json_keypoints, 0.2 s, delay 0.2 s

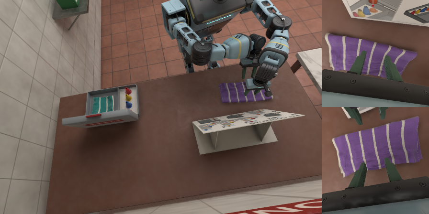R 515 40 895, 40 -13 -91, -31 -95 0, 44. L 621 -7 891, 0 0 -100, -32 -95 0, 44. Base. Camera 949 -574 1816, -44 5 -90, 34 93 -11
{"right": {"points": [466.9, 55.7, 1003.4, 524.9, 70.7, 894.6, 505.2, 9.7, 894.5]}, "left": {"points": [621.5, -6.7, 1010.9, 610.7, -36.8, 890.9, 631.5, 23.6, 890.9]}, "base": [0.0, 0.0, 0.000]}

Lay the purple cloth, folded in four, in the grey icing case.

{"right": {"points": [465.4, 52.7, 957.3, 527.5, 66.9, 850.7, 507.8, 6.0, 850.3]}, "left": {"points": [622.0, -1.3, 967.0, 611.3, -31.4, 847.1, 632.0, 29.0, 847.0]}}
